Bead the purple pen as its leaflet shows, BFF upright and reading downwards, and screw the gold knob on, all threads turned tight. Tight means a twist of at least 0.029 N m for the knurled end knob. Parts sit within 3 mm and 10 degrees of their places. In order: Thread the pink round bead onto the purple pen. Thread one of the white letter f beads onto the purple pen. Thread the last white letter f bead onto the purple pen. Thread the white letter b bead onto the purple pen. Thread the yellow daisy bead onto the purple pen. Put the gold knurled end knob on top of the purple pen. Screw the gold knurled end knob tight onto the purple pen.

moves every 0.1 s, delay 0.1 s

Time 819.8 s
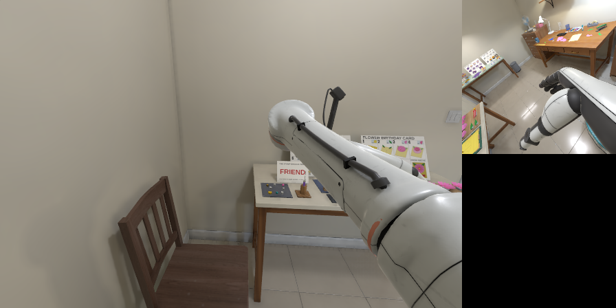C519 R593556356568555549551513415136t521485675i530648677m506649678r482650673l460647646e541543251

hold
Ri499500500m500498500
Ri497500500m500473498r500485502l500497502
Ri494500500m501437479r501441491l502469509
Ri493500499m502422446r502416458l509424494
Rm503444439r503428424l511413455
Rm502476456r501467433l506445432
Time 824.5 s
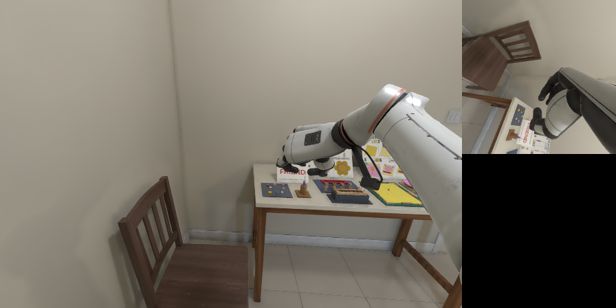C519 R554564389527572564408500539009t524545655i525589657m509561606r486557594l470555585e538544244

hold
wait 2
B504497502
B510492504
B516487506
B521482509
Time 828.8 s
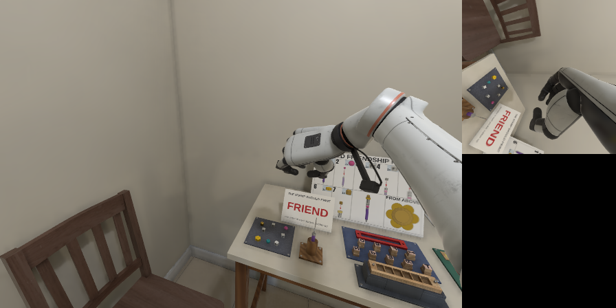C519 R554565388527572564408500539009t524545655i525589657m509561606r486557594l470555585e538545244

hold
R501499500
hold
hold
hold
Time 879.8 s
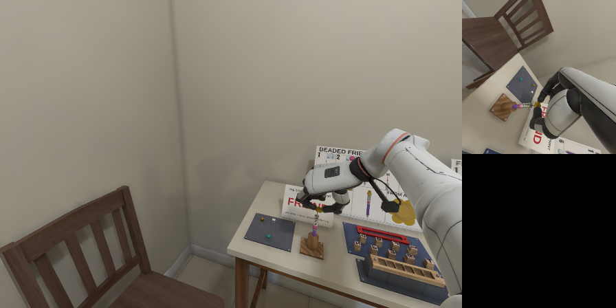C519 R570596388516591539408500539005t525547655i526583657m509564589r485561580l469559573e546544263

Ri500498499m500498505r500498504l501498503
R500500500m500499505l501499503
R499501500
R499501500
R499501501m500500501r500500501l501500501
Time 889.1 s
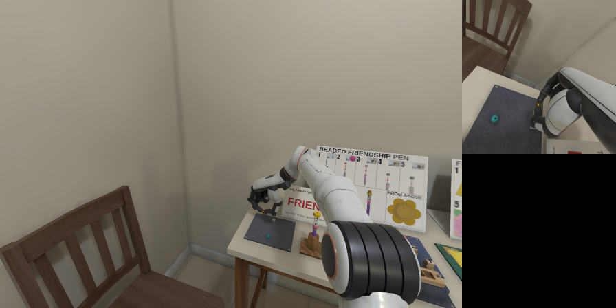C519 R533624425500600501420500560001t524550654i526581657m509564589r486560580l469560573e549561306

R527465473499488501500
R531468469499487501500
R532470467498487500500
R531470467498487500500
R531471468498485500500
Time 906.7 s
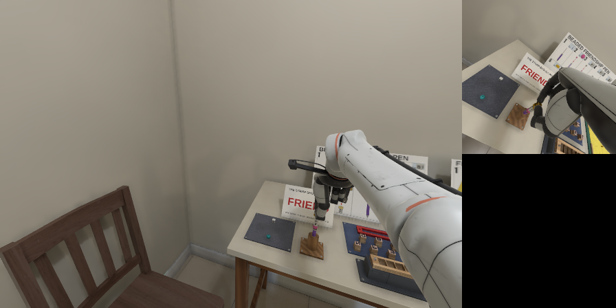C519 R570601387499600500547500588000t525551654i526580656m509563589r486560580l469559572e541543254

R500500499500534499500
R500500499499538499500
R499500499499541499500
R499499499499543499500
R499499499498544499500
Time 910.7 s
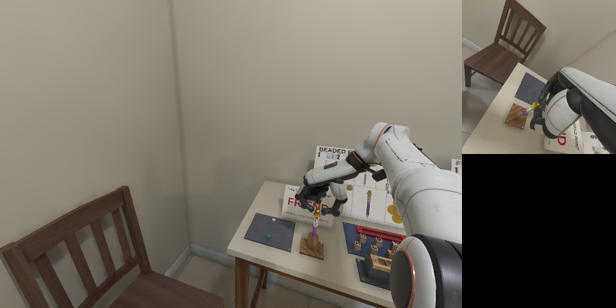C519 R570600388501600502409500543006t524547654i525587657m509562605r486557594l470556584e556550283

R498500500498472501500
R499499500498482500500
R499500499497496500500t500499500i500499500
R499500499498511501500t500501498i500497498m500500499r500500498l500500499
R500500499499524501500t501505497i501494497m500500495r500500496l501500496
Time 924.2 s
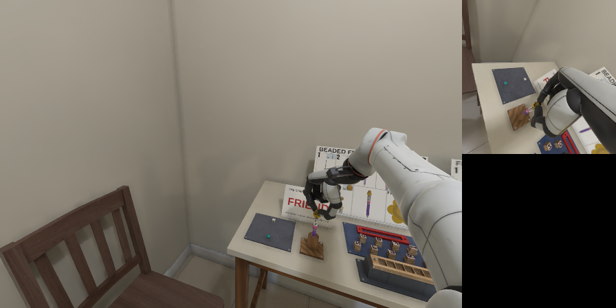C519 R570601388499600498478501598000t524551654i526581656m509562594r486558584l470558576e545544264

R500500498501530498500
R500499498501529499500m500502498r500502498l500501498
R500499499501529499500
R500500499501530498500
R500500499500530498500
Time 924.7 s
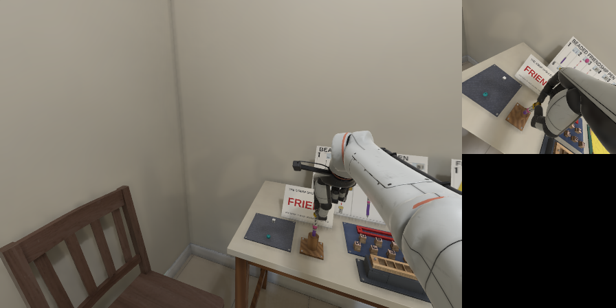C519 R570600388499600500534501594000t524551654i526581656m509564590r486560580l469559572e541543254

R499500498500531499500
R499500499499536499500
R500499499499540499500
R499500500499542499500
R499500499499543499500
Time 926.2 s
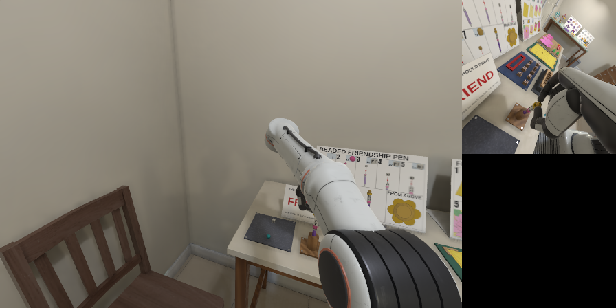C519 R569601387500600500594500467005t524548654i526585657m509564590r487560580l469559572e540552290

R501499498500497500500i499501500m500499508r499499505
R501499498500490500500m500499508l500499506
R502498499500480500500m500500509r500498509l502496506
R502498499500469500500m499499507l501498508
R501498498501463500500m500498505r500499506
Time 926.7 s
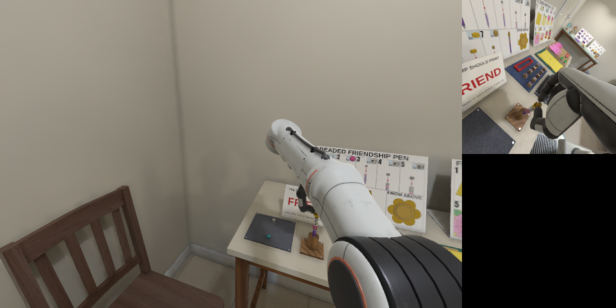C519 R570601387500600499599500489006t524547654i525586657m509562599r486558588l469556579e540549285

R501498498501459500500m500500503r500500503l500501504
R501498499502455500500m500501503r500500503l501500502
R501498500502456501500
R501498499502459501500l501499501
R501498499503463500500
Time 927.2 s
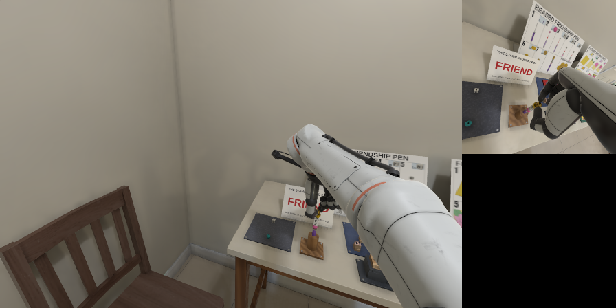C519 R570601387500600497577502564006t524547654i525586657m509562605r486557593l470556584e541544262

R501498499503466500500
R501498500502470501500
R501499500502471501500
R501498500502472501500
R501498500502472501500
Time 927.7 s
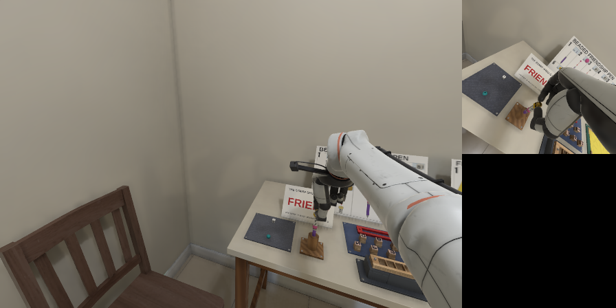C519 R570601388501600499520501598006t524547654i525586657m509562605r486557594l470555585e541543255

R501499500501471501500
R501499500501471501500
R500499501501470501500
R500499501500468501500
R500500500499467501500
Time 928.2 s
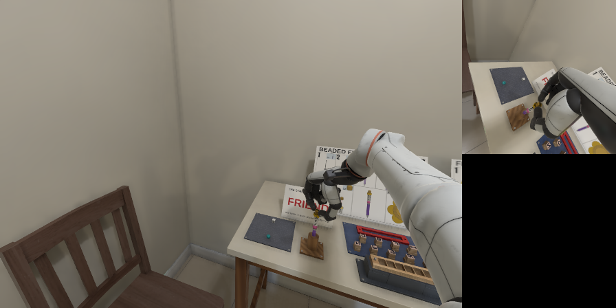C519 R570601388501600500469500595006t524547654i525586657m509562605r486557594l470555585e544544262

R500499500499464501500
R500499501499463502500
R500500501499462502500
R499500500499461501500
R499499500498462501500i500498500
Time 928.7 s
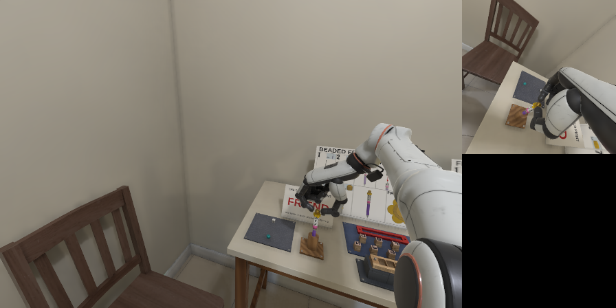C519 R570600389501600502411500545006t524547654i525587657m509562605r486557594l470555585e557551285

R499500500498468501500t501505501i501495500
R499501500498474501500i501494500
Ri501494499
R499500499498501500500t500499499i500499499
R500500499498515500500t500502497i500496497m500500498r500500498l500500498
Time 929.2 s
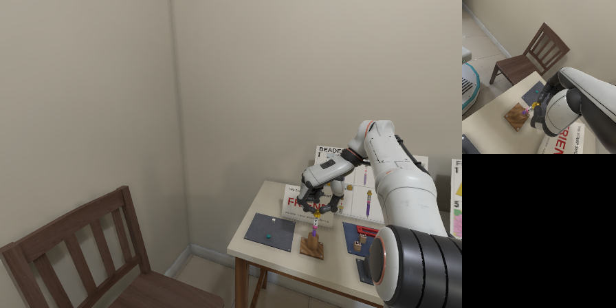C519 R570600389500600501400500510000t525551655i526582657m509562605r486557594l470555585e562558298

R501500499499527500500t501506496i501493496m500499495r500500496l501500496
R501499498500534500500t501508496i501492496r500500496
R501498498501539500500t501508497m500500495r500500496l501501496
R501499498502541500500m500500495r500500496l501501496
R501499497503541499500t502508497r500500496
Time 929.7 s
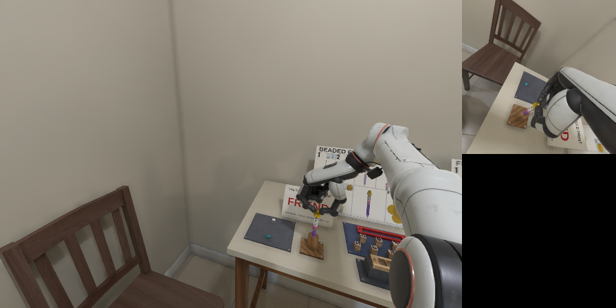C519 R570601389500600497422501562000t524551653i526580656m509562599r486557589l470556580e556550283

R500499497503539499500m500500496r500501496l500501497
R500499498502536499500i501493497m500500496r500501496l500501497
R500499498502534499500
R500499498502533498500m500501496r499501496l500501497
R500499498502531498500
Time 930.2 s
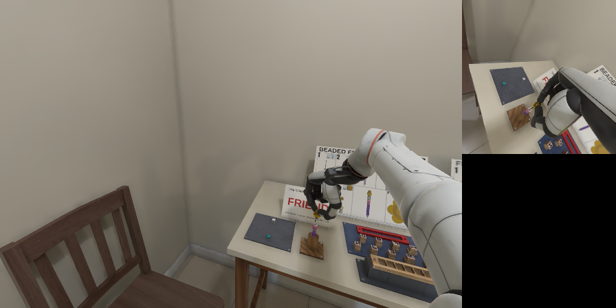C519 R570601388499600499481501598000t524551653i526580656m509562593r486558583l470557575e545544263

R500499498501527499500
R500499498501523499500m500502498r500502499l500501499
R500499498501517499500
hold
Rr499502499
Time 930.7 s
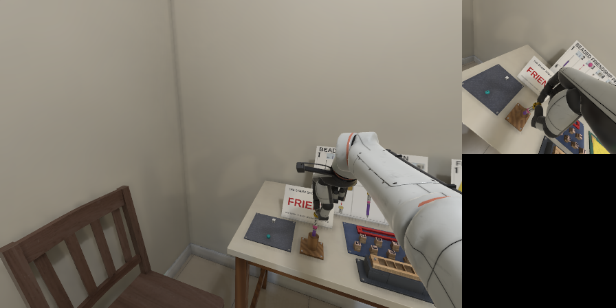C519 R570601388499600500523500597000t524552653i526581656m509564589r486560580l469559573e541543255

R500499499500500499500
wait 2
Rt501504499i500496499
Rt500500499i500499500
Rt500499500i500501500
Rt500498500i500502500
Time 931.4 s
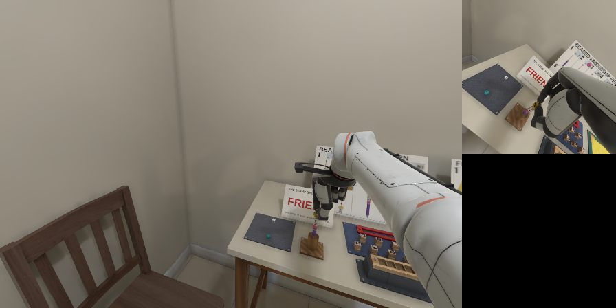C519 R570600388500600500523500597000t523551654i526581657m509564589r485561580l469559572e541543254

Rt501498500i500502499
Rt501497500i500503500
Rt500497500
Rt500499500i500502500
Rt500499501i499502500m500498507r501497504l501497504
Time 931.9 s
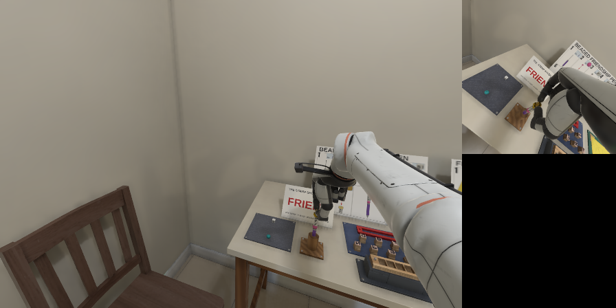C519 R570600388500600500523500597006t524547654i526585656m509564589r485561580l469559572e541543254

Rm500497510r500497509l501496505
Rm500497511r501498506l500499506
Rm499500509r500499504l501499504
Rm500500503r500500503
Rt501500500m500500503l501500502
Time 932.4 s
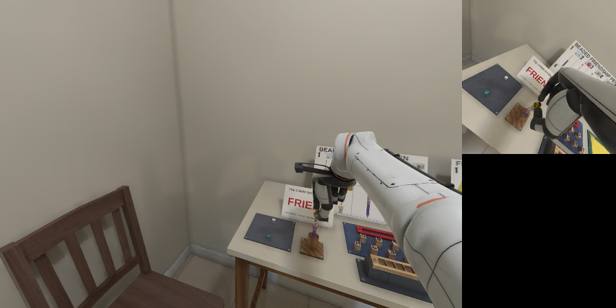C519 R570600388500600500523500597006t524547655i525587657m509561602r486557588l470556580e541543254

Rm500500503r500500503l500500502
Rt501505500i501495500r500500505l500500505
Rt500505500
Ri501495500m500501501r500500503
Rt499499500i500495500
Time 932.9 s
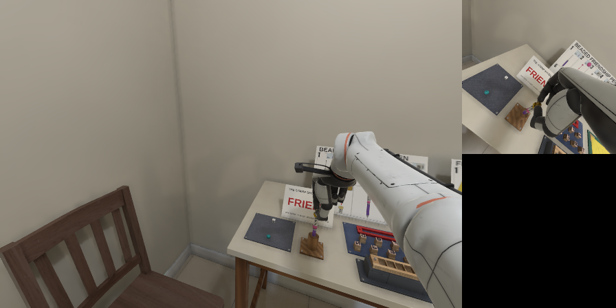C519 R570600388500600500523500597001t525550655i526583657m509561605r486557594l469555585e541543254

Rt500500499i500498499l501500499
Rt501504497i501496497m500500496r500500496l501500497
Rt501509496i501494496m500499495l501501496
Ri501493496m500500495r500500496
R500499499500503500500t501508497i501493497m500500495r500500496l501501496
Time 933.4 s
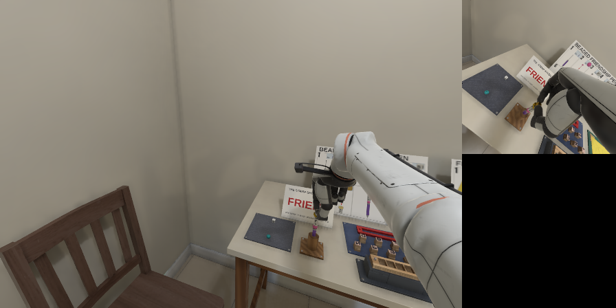C519 R570601388500600500523500597000t525552653i526581656m509561601r486557590l470556581e541543254

R500499499500507500500m500500495r500500496
R500500499500515500500i501492497m500500496r500500496l501501497
R500500499500523500500m500500496r500501496l500501497
R500499498500529500500m500500496r499501496l500501497
R500500498500531499500
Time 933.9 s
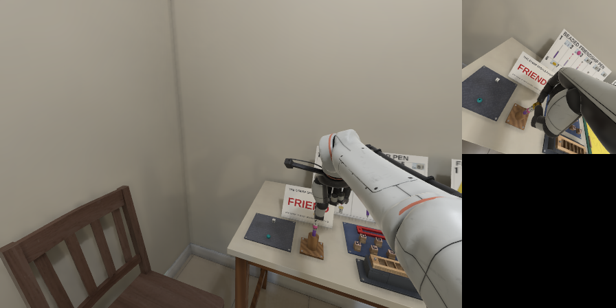C519 R570600387499600500555500583000t523552654i526581656m509562594r486558584l470558576e541543254

R500500499499529499500m500501496r499501496l500501497
R500500499499525500500
R500500499499518500500
R500500499499508499500m500502499r500502498l500501499
hold
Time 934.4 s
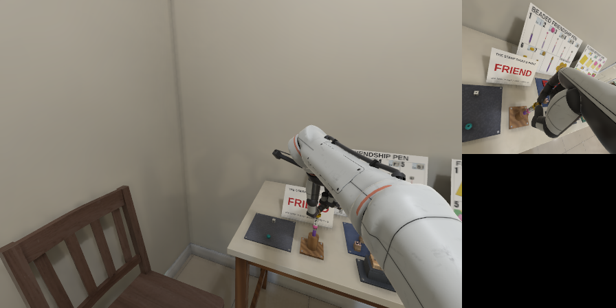C519 R570600387500600501583500556000t523552654i526580656m509563590r486559580l469559573e541544260

hold
Rt503506498i501494498
Rt501502499i500498499
Rt500499500i500501500m500499500r500499500
Rt500499500
Rt500498500i500502500
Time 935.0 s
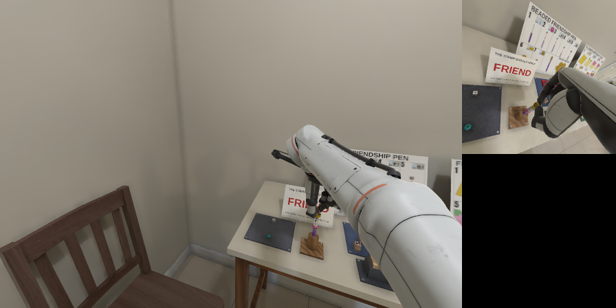C519 R570600387500600500583500556001t523551654i526581656m509564589r486560579l469560572e541544261

Rt500498500i499502500
Rt500496500i499503500
hold
Rt501498500i500503500m500499506r500499503l500499502
Rm500498510r500498509l501496505
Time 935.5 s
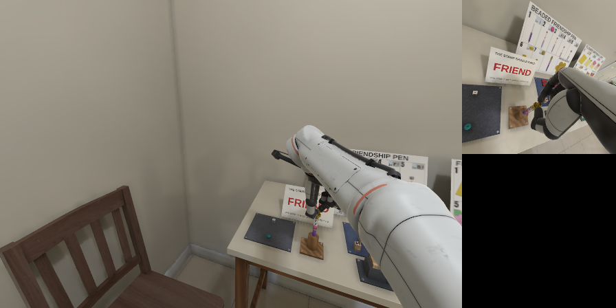C519 R570601387500600500583500556006t522547654i525585656m509563589r486559580l469560572e541544261

Rm500499512r500499507l501497509
Rt501500501m499500509r500499505l501499505
Rm499500506r500500503l500500502
Rr500500503l500500502
Rm500500502r500500503
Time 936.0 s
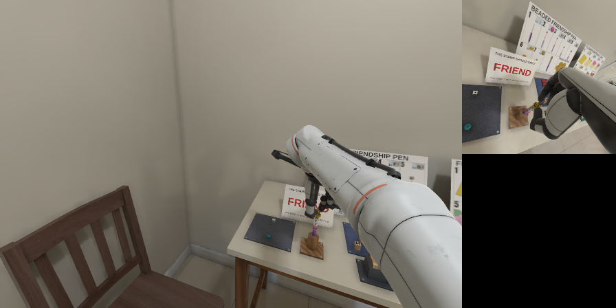C519 R570601387500600500583500556007t524546655i525587657m509561604r486557589l469557580e541544261

R500499499t500498500i499502500r500500503l501500502
R500494499t500493500i499507500r500500503l501500502
R500488499501499500500t500493500r500500503
R500480498502497500500l500499502
R500473496503495499500
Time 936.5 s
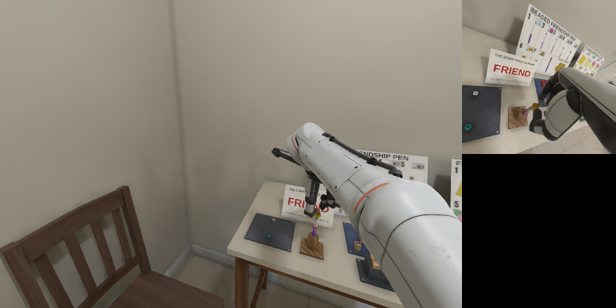C519 R570597387500600501582499557016t524540655i525594657m509562605r486557593l470556583e541544260

R499471493507489497500
R498474491511483495500
R499477490513483495500l501500500
R500479490512484496500
R500484492509488497500
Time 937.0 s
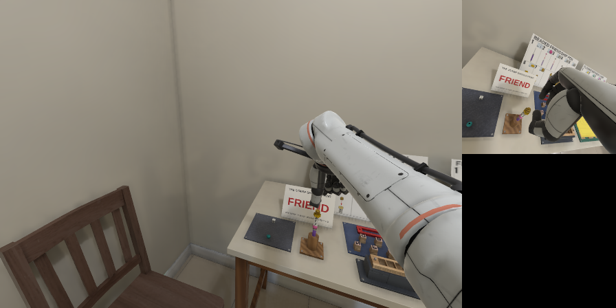C519 R570584385505599515567485573018t524539655i524594657m509562605r486557594l469555584e540544246

R500490496506493499500
R500495498503497500500
hold
hold
R500500500500500500500
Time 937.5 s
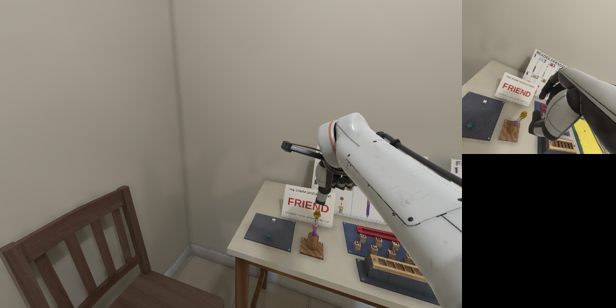C519 R570579383505597525557476579018t524539655i524594657m509562605r486557594l470555584e539545237

R500500500
hold
hold
R500501500
hold
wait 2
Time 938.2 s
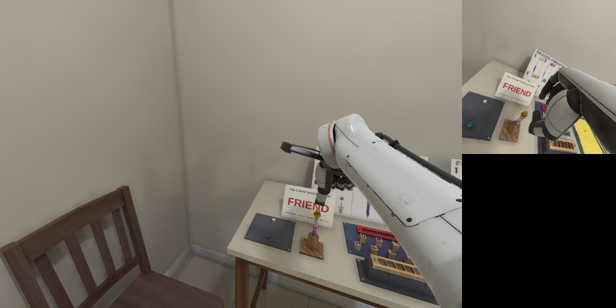C519 R569580383505597525557476579018t524539655i524594657m509562605r486557594l470555584e539545237

hold
hold
hold
hold
hold
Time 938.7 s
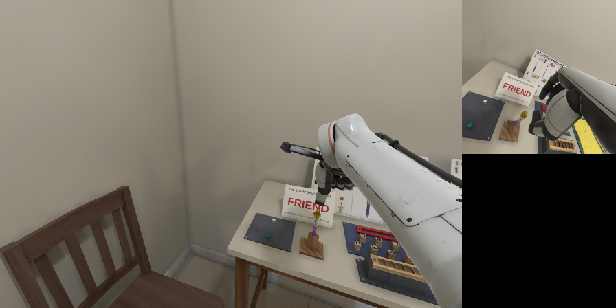C519 R569579383505597525557476579018t524539655i524594657m509562605r486557594l470555584e539545237

hold
hold
hold
hold
hold
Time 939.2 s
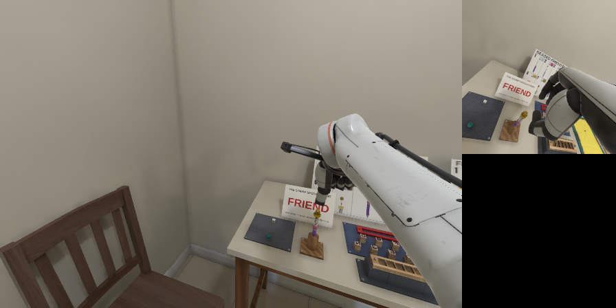C519 R569579383505597525557476579018t524539655i524594657m509562605r486557594l470555584e539545237

done
